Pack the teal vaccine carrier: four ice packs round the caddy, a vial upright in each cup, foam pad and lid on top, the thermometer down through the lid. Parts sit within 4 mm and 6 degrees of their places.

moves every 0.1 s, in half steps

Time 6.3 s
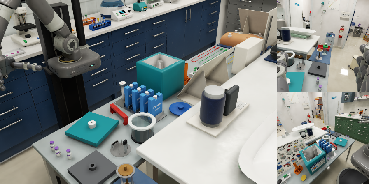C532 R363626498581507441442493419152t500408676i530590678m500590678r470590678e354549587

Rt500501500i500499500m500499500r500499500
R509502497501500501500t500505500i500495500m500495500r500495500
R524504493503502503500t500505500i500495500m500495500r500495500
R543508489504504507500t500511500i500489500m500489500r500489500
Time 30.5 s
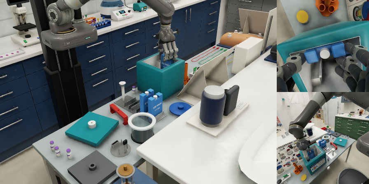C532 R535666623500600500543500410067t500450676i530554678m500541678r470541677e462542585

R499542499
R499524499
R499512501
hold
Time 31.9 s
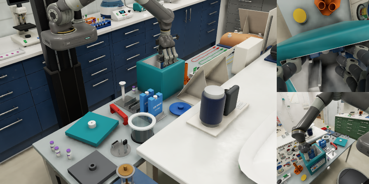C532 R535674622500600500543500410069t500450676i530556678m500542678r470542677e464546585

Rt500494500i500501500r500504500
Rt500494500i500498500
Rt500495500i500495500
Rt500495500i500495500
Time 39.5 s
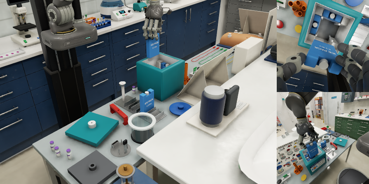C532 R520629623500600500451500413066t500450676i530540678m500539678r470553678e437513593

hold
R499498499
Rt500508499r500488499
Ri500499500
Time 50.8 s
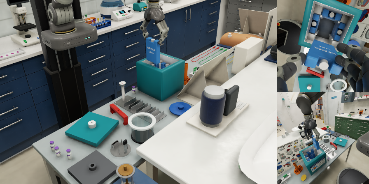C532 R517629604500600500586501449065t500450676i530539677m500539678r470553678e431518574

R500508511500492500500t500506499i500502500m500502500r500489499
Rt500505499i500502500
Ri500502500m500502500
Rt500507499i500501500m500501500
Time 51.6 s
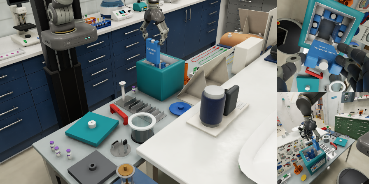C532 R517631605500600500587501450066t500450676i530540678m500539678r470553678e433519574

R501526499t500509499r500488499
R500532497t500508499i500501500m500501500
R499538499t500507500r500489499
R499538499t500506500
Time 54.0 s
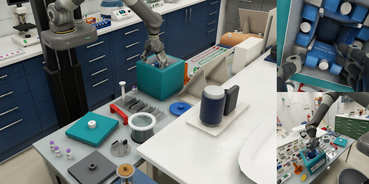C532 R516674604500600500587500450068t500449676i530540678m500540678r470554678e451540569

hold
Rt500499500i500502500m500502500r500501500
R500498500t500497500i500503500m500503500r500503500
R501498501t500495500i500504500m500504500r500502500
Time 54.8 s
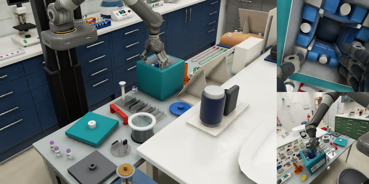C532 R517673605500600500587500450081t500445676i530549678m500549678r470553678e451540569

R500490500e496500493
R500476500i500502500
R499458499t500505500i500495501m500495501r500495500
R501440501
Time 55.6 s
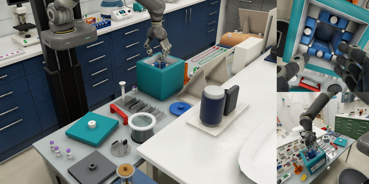C532 R523656608501600500587499451057t500459676i530539678m500539678r470538678e447532572

R570500543500496500500t500512500i500488500m500488500r500489500e551538529
R583508551499496499500t500505499i500498500m500497500r500497500e560550536
R588512556497494497500t500514496i500492498m500491498r500493498
R590514558499494496500t500502500i500499500m500499500r500499500
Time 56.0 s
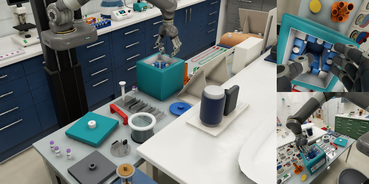C532 R541658620501600499589499455037t500470675i530531677m500531678r470529677e459542580

R590514558499494496500t500510498i500494499m500494499r500494499
R590516555499494496500t500498502i500499501m500498501r500500501
R584526552499494496500t500505499i500498500m500497500r500498500
R574540545499494496500t500496501m500500501r500501500e546578559
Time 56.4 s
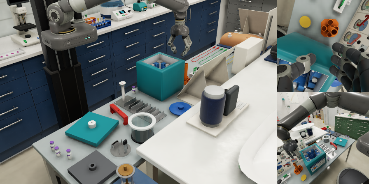C532 R560662631502600499591498459032t500473675i530529678m500528678r470528678e472556595

R562552538r500501500
R548556529500498497500
R534548520499498496500
R524536513499498496500
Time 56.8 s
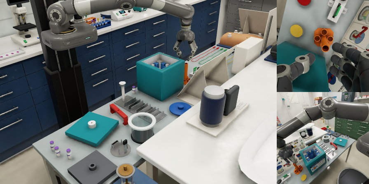C532 R570673637503600498592497461035t500470676i530529678m500529679r470528678e479572606

R514520506
hold
R500500500
hold
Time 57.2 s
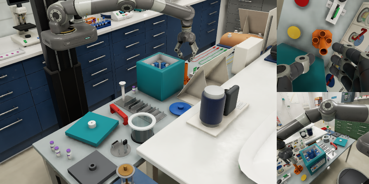C532 R571675638504600498592496461036t500470676i530529678m500529679r470528678e480575608

hold
R501512501
R501524501
R500536500
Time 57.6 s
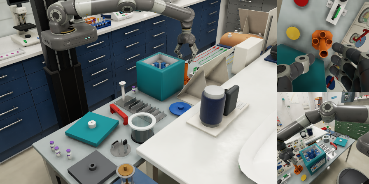C532 R571679638504600498592496461036t500470676i530528678m500529679r470528678e480577608

R500538500500502500500
R499536499
R500528500t500504500i500497500m500495499r500497500
R500518500t500511500i500489500m500487499r500489500
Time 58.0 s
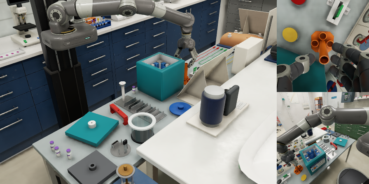C532 R571686638503600498592496460032t500471676i530527678m500526678r470527678e481582610

R500510500t500511500i500489500
Rt500507500i500493500m500498500r500493500
Rt500507497i500499499m500498499r500499499
Rt500517492i500495497m500491496r500495497
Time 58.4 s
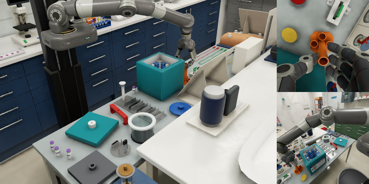C532 R572687638504600498592496460020t500479675i530519677m500522678r470519677e481583610

Rt500526486i500489495m500483493r500489495
Rt500524488m500482493
Rt500523489i500491497m500477492r500491497
Rt500517493i500496500m500474492r500496500
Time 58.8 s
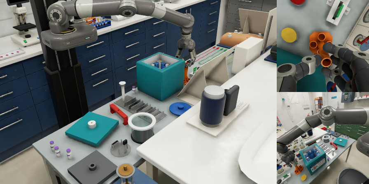C532 R572687638504600498592495460017t500486672i530507673m500526679r470507673e481583610

Rt500511496i500501501m500476493r500501501
R499494499t500505499i500505503m500478494r500505503
R499482499t500505499i500506502m500479494r500506502
R500466500t500503499i500506502m500482494r500506502
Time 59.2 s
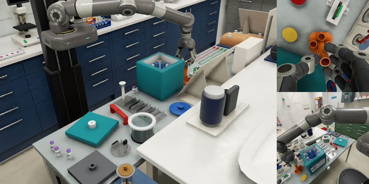C532 R572684638504600498592496460018t500483675i530511675m500524679r470511675e481581609

R499450501m500484495
R500434500m500485495e490462487
R500420497t500509496i500499500m500485495r500499500
R499408499t500513495i500498499m500484494r500498499
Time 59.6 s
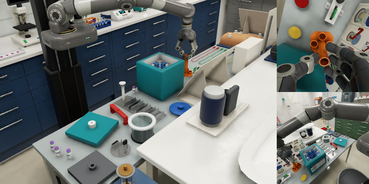C532 R572669638504600498592496460018t500481675i530513676m500522679r470514676e480573607

R499400501t500515494i500496499m500482494r500496499
R499394501t500517493i500496499m500481493r500496499
R500394500t500519491i500495498m500479492r500495498
R497400497t500517493i500497499r500497499
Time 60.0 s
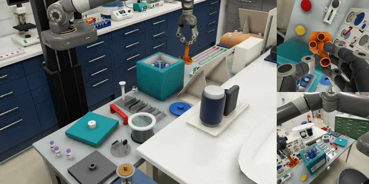C532 R572646638504600498592495460017t500484674i530509674m500524679r470509674e477561608

R494412497i500497499m500476491r500497499e486464500
R486426491500504500500t500514494i500499500r500499500
R475442480500508500500t500513495
R461456468501512501500i500501501m500476492r500501501
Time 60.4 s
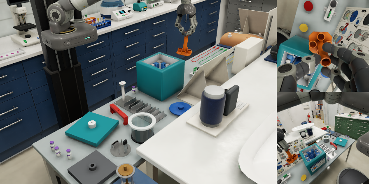C532 R567631635505600498590495457017t500484674i530507674m500524679r470507674e472550606

R445472458501516501500t500512496
R431484447500520503500t500512496m500477492
R419494440499522501500t500511496i500501500m500478492e441438434
R414498438500524500500t500510496i500502501m500482494r500502501e436442434
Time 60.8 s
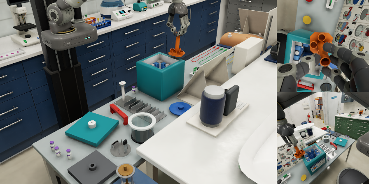C532 R552628623504600497582495443017t500483675i530508675m500524679r470508675e461536593

R415498435501526501500t500509497e433444443
R415498435501526501500t500507497i500502501r500503501
R415500435500524503500t500507498i500502501
R413498434500524503500t500506498
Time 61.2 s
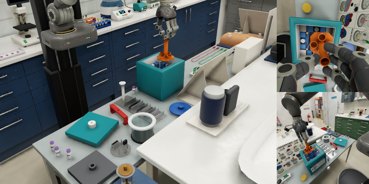C532 R532628609504600497570495428018t500482676i530511676m500523679r470511676e445524582

R415498435501526501500m500481493e425456472
R415498435501526501500i500501500e427460476
R415500435500524503500m500483494r500501500e428462486
R415500435500524503500e428462495
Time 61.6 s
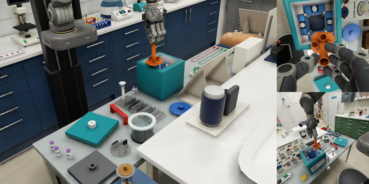C532 R513628595503600496554495416018t500481676i530512676m500522679r470512676e428514578

R415500435500524503500e428464501
R415504435500524503500e431466506
R416510437500524500500t500510496m500482494r500499500e436472509
R417516435500526500500
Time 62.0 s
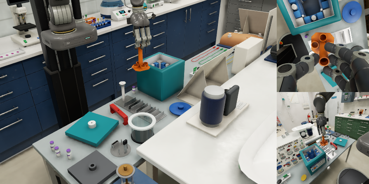C532 R494630581503600496538495407018t500481676i530512676m500522679r470512676e412506579

R416522437500526503500
R416526437500524503500
R417526438499524501500
R417524438500524500500e460490505
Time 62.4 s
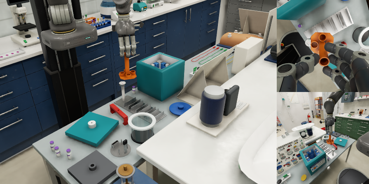C532 R475635568501600496519495402018t500481676i530512676m500522679r470511676e402502583

R416524437500524500500e462492501
R417524435499524501500e466494502
R417524438499524501500
R417526438500524500500
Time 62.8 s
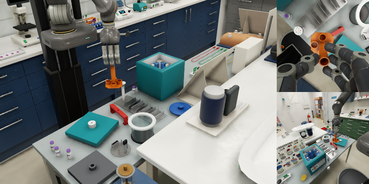C532 R457641554501600496501496400018t500481676i530512676m500522679r470511676e394501583

R416526437500524500500t500509497
R416524437500524503500
R417524438500524503500
R419524440499524501500
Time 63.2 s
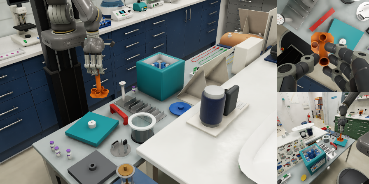C532 R438647540499600496482496402018t500481676i530512676m500522679r470511676e388502580

R417524438499524501500e469510477
R416524437499524501500e466512471
R416526437499524501500
R417526438499524501500
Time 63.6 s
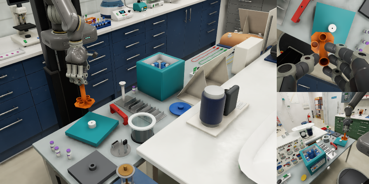C532 R419653527498600497464496407018t500481676i530512676m500522679r470511676e381504574

R417524438497524500500
R417524438497524500500t500508497r500501500
R417524438499526501500e464524466
R419524437499524501500e461528466
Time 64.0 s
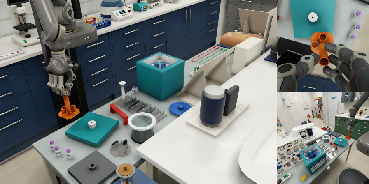C532 R401658513498600497447496415018t500481676i530512676m500522679r470512676e373509567

R417524438499524501500
R421524442500524500500
R429522447500520500500t500510497i500499500r500499500
R441524454499516501500
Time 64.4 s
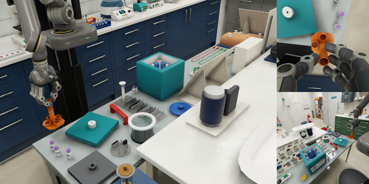C532 R384664501498600498434497425018t500480676i530511676m500521679r470512676e365516560

R455526466499514501500
R471526478499510501500
R482522487t500509497i500501500m500484494
R490516493499502501500m500485495r500501501
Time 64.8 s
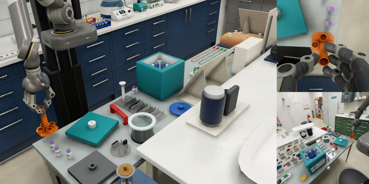C532 R378669496497600498430496429018t500480676i530511676m500522679r470511676e363521555

Rt500508497m500486495
Rm500485494
hold
Rm500485495
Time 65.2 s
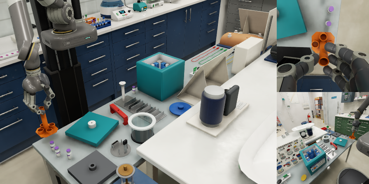C532 R378670496497600497429496429018t500480676i530512676m500521679r470512677e363521554

R503504500
R509514497
R510526499
R504538499
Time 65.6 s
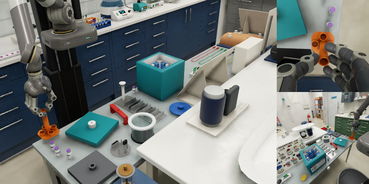C532 R379674496497600497429496429018t500480676i530512676m500522679r470512677e364523552

R501546499e497528475
R500548500
R499542501
R501532501
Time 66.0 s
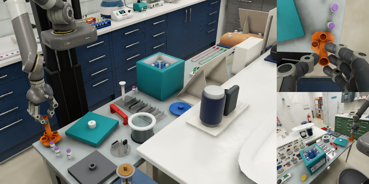C532 R379684496497600498429496429018t500480676i530512676m500522679r470512677e364530546

R501520501497500500500
R500512500
R500504500
R500502500
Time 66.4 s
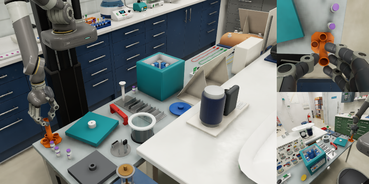C532 R379686496497600496429495429018t500480676i530512676m500522679r470512677e365532544

hold
hold
R500498500t500506498m500488496
Rt500502499m500496499
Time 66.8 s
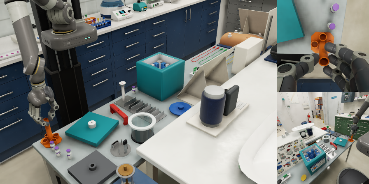C532 R379686496497600496429495429018t500480676i530512676m500522679r470512677e365532544

Rt500499500i500501500m500501500r500501500
Rt500498500i500502500m500502500r500503500
Rt500497500i500504500m500503500r500504500
Rt500496500i500505500m500504499r500505500
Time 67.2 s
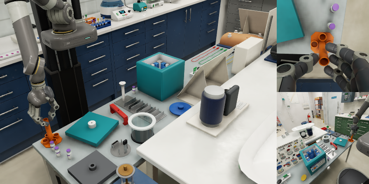C532 R379686496497600496429495429024t500478676i530514676m500525680r470515677e365531544

Rt500490500i500512502m500508499r500512501
Ri500512502m500504499r500512501
Rt500494499
Ri500506501r500505501
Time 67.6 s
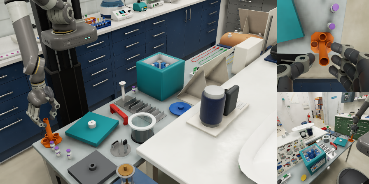C532 R379686496497600496429495429037t500470676i530526678m500530679r470527678e365531544

Rm500499499
R500488500
R499466501499500499500m500499500
R503450503496498493500
